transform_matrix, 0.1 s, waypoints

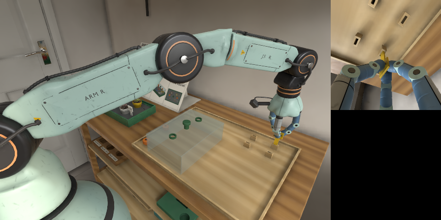R -358 -658 76, -5 -11 -99, 3 -99 10, 1, tips 0 -10 146, 6 4 146, -7 5 146. Base. Camera -474 -19 474, 63 -60 -49, -70 -72 -3
matrix: 0.998 0.026 -0.050 -0.358 0.021 -0.994 -0.106 -0.658 -0.052 0.104 -0.993 0.076; gripper: 0.001; thumb: 0.000 -0.010 0.146; index: 0.006 0.004 0.146; middle: -0.007 0.005 0.146
base: 0.000 0.000 0.000

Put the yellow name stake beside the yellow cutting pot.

matrix: 0.998 0.026 -0.050 -0.359 0.021 -0.994 -0.104 -0.658 -0.052 0.103 -0.993 0.093; gripper: 0.000; thumb: 0.000 -0.001 0.142; index: -0.004 -0.002 0.140; middle: 0.003 -0.002 0.140
